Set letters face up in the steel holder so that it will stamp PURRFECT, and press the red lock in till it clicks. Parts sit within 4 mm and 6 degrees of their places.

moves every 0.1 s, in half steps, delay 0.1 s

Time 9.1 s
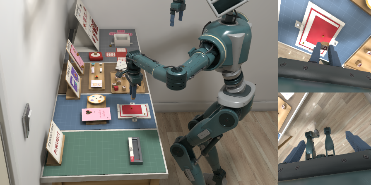C531 R563695788500600501548499588110e622655831 L501747655500600501461499592021e550690597

L506502388498440500500
L506502388498438500500
L508500388498438500500
L506500390498438500500e554528491
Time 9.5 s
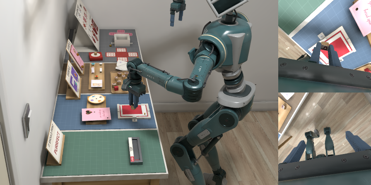C531 R563695788500600501548499588110e622655831 L503747632499600500425499566021e566698590

L506500390500440500500e548526494
L506504390500442500500e539520496
L508508390498446500500e533514497
L505512393498450500500e527508498
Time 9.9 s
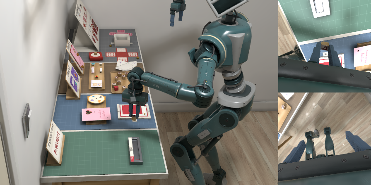C531 R563695788500600501548499588110e622655831 L504747609500600501404499528021e576703589

L506514400500458500500e516504499
L505514420498468500500e510504500
L503512444498478500500
L501506472
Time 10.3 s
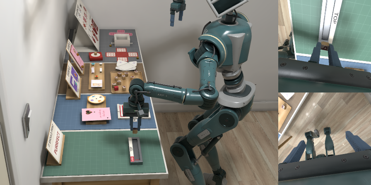C531 R563695788500600501548499588110e622655831 L505750588500600501400500497021e580704589

L500502490
hold
hold
L500510512500498500500
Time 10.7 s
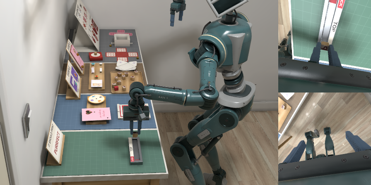C531 R563695788500600501548499588110e622655831 L505751584500600500400500492021e580704589

L501520520
L499524516
L501524506
L500524500
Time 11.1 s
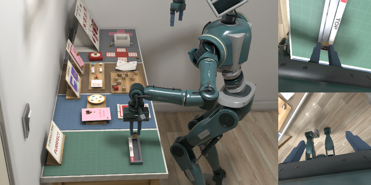C531 R563695788500600501548499588110e622655831 L505755587500600500400500491021e581705589

L500524500
L500520500
L500516500
L498510500
